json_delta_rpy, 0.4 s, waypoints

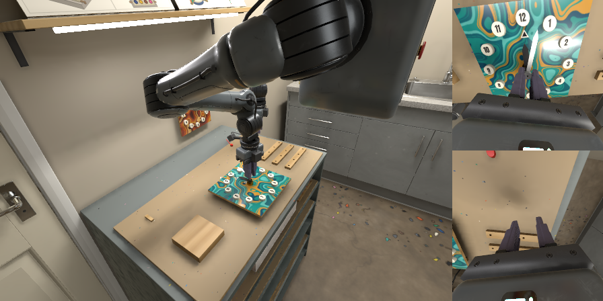R 453 -341 104, 0 0 -100, 30 -95 0, 36. L 291 -3 98, 0 0 -100, -27 -96 0, 15. Base. Camera -86 584 633, 55 -66 -52, -79 -61 -7

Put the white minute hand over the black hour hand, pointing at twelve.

{"right": {"position": {"x": 0.4, "y": 0.1, "z": 0.0}}, "left": {"position": {"x": 1.8, "y": 0.1, "z": -5.2}, "rotation": {"roll": 0.0, "pitch": 0.0, "yaw": 2.0}, "grip": 0.00}, "base": {"forward": -0.1, "left": 0.4, "turn_left": 0.0}}
